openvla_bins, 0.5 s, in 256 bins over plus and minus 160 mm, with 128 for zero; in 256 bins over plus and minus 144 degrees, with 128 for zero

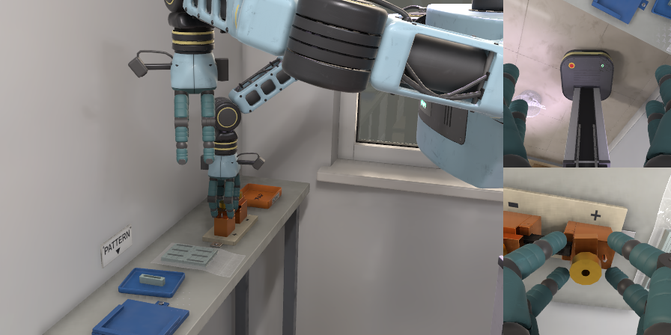R -61 93 1507, 0 95 30, -17 30 -94, 34, tips 19 -25 131, 19 25 131, -19 25 131, -19 -25 131. L -82 -37 967, 0 95 30, -8 -30 95, 112, tips 19 66 131, 19 -66 131, -19 -66 131, -19 66 131. Base. Camera 618, 1 -95 -30

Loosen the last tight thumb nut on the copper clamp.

128 103 122 128 130 129 79 128 128 128 128 128 128 128 128 128 128 128 128 128 128 128 128 128 128 255 128 128 128 128 128 128 128 128 128 128 128 128 128 128 128
